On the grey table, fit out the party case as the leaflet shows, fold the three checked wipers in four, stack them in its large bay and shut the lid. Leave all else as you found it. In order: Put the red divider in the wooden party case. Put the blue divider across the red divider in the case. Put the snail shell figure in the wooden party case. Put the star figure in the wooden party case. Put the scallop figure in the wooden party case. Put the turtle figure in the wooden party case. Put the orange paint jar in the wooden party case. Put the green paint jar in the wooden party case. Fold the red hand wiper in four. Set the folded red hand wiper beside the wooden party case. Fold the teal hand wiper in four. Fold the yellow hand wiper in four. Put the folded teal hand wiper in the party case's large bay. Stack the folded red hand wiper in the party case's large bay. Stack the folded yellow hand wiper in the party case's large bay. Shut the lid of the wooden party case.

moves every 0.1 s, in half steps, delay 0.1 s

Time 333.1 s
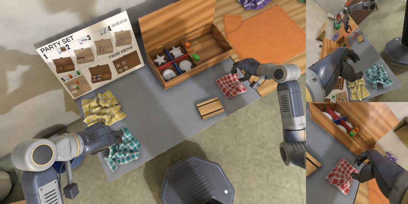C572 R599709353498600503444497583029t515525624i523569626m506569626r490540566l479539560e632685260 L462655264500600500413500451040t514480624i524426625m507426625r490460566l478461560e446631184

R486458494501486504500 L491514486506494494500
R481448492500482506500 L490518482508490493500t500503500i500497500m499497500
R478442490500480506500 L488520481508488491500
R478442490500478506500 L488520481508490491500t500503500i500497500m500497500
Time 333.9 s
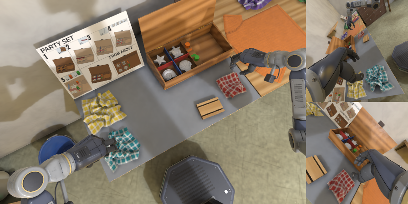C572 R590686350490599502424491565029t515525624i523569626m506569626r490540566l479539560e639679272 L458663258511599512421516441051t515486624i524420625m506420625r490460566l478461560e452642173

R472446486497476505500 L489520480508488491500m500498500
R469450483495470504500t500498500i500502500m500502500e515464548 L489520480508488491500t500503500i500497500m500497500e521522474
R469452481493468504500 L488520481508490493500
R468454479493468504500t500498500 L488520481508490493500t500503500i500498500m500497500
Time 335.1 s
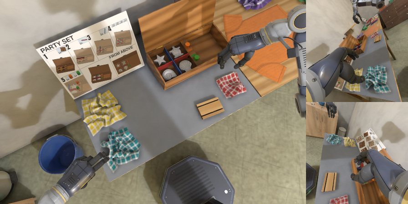C572 R567655337487597481401487504039t515520624i524574626m506574626r490540566l479539560e637658301 L449677247525591534443542429068t515495624i524412626m506411625r490460566l478461560e469660161

R464454478493468504500i500501500e494440540 L489522480510490491500
R466454477493468504500i500501500e489440537 L489520480508490491500t500503500i500497500m500498500
R470458478495472504500e483448531 L490518482506490494500t500502500
R475466481495476504500t500499500i500501500m500501500e483454526 L493516485506492494500m500498500
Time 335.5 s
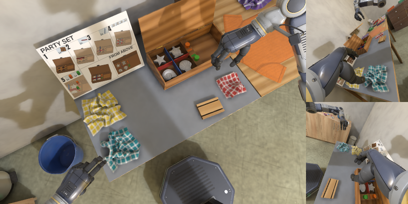C572 R559645332490596474403484480042t515518624i524575626m506576626r490540566l479539560e634647309 L447682244527586542452550428074t515498624i524409626m506409625r490460566l478461560e475664159

R481474487497482503500e487464519 L494512489504494494500
R487482492498488501500e490472514 L498508492503496497500
R494490494498494501500 L498502494
hold
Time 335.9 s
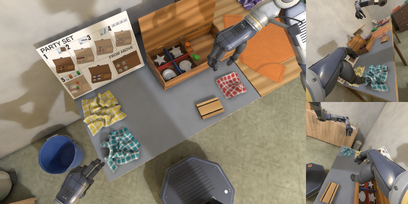C572 R555640329493595470407483469043t514518624i524576626m506576626r490540566l479539560e631638313 L445684242529584546456554428075t515498624i524408626m506408625r490460566l478461560e478667159

R504498499 L502498499
hold
hold
hold
R501502497 L501502497
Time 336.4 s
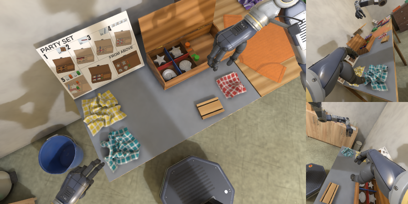C572 R555640329492595470407482469044t514518624i524576626m506576626r490540566l479539560e631638314 L445684242528584546456554428075t515498624i524408626m506408625r490460566l478461560e478667159

R501510497e498510501 L501510497e497506497
R502524499e498522501 L502522499e495520497
R502536499e498536501 L502534499e497534499
R502544499e498544501 L502544499e499542503
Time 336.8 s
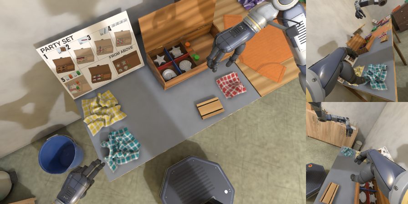C572 R555643329492595470407482469044t514518624i524576626m506576626r490540566l479539560e631641313 L445687242528584546456554428075t515498624i524408626m506408625r490460566l478461560e478669159

R503550497e499548498 L502552499e501546504
R503546497e500544500 L502546499e501544502
R501544497e498542501 L503542497e499542503
R502540499e496538501 L501538497e498540501
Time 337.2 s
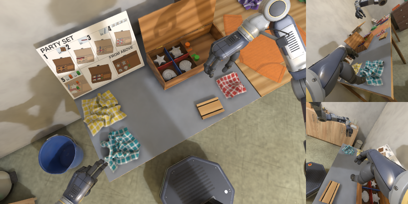C572 R555653329492595470407482469044t514518624i524576626m506576626r490540566l479539560e631651313 L445698242528584546456554428075t515498624i524408626m506408625r490460566l478461560e478678159

R502538499e496538501 L501538497e498540501
R501538497e498538501 L502538499e498540501
R501540497e498540501 L502540499e498540501
R504540499e498540501 L502540499e498540501
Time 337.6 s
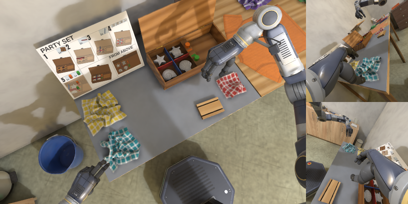C572 R555662329492595470407482469044t514518624i524576626m506576626r490540566l479539560e631660313 L445706242528584546456554428075t515498624i524408626m506408625r490460566l478461560e478687159

R504538499e498538501 L502538499e498540501
R501538497e498538501 L502538499e498540501
R501540497e498540501 L501538497e499540503
R502538499e496538501 L501536497e498538501
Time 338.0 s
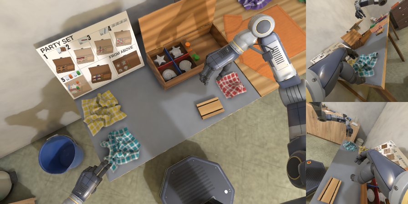C572 R555671329492595470407482469044t514518624i524576626m506576626r490540566l479539560e631669313 L445715242528584546456554428075t515498624i524408626m506408625r490460566l478461560e478696159

R502534499e497536503 L502534499e498538501
R501530497e497532503 L502530499e496538499
R501520497e497524505 L502520499e496528499
hold
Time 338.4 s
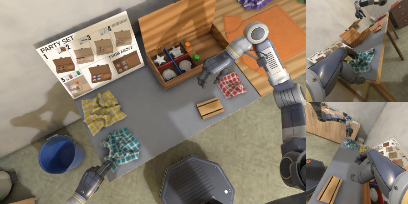C572 R555679329492595470407482469044t514518624i524576626m506576626r490540566l479539560e631677313 L445723242528584546456554428075t515498624i524408626m506408625r490460566l478461560e478705159

hold
hold
hold
hold
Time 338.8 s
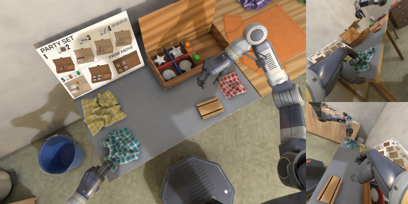C572 R555680329492595470407482469044t514518624i524576626m506576626r490540566l479539560e631678314 L445724242528584546456554428075t515498624i524408626m506408625r490460566l478461560e478706159

L503518495503500497500t500502500i499498500m500498500
L505534490507500496500
L506540492i500498500
L503538497
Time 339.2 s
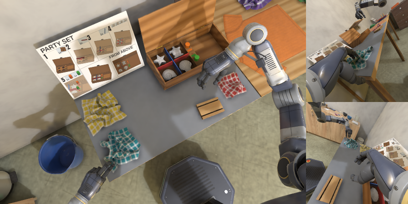C572 R555680329492595470407482469044t514518624i524576626m506576626r490540566l479539560e631678313 L446729241530582549458557430079t515500624i523406626m506406625r490460566l478461560e479708159

L502536499
L500532500
L499526498
L502518499e500500500
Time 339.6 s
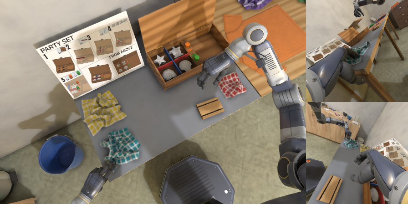C572 R555680329492595470407482469044t514518624i524576626m506576626r490540566l479539560e631678313 L446737241530582549457557430079t515500624i524406626m506406625r490460566l478461560e481710161

L502514499
L501510497
L502506499
L502504499
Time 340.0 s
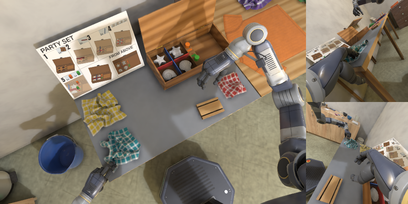C572 R555680329492595470407482469044t514518624i524576626m506576626r490540566l479539560e631678313 L446739241530582549457557430080t515500624i524405625m506405625r490460566l478461560e481711161

hold
L502502499500500500500
L499502498i500502500
L495502497
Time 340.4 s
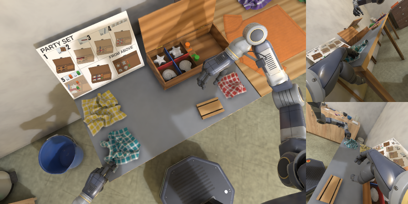C572 R555680329492595470407482469044t514518624i524576626m506576626r490540566l479539560e631678313 L446740241530582549458558430081t515500624i524404625m506405625r490460566l478461560e481711162

L492502494i499503500
L489500491m500502500
L484500490
L482500489m500503500
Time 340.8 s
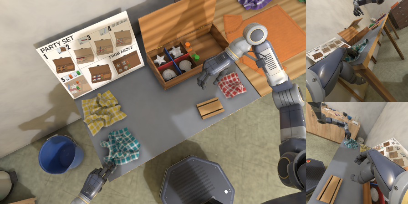C572 R555680329492595470407482469044t514518624i524576626m506576626r490540566l479539560e631678313 L444740240530582549458558430081t515500624i523405625m507404625r490460566l478461560e480710162

L481500487
L479500488i500503500
L479502488i500503500
L479502488i500503501
